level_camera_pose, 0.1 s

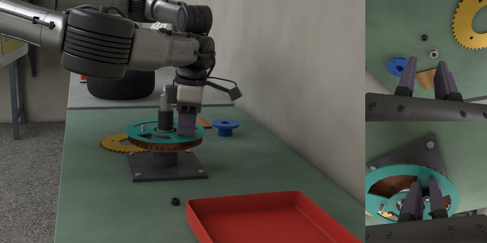R 15 309 1059, -7 100 0, 0 0 -100, 14. L 33 257 1288, 0 100 0, -95 0 32, 30. Base. Camera 418, 1 27 96, 100 -3 0
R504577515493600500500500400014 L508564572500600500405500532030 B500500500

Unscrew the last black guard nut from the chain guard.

R504577515493600499518500402029
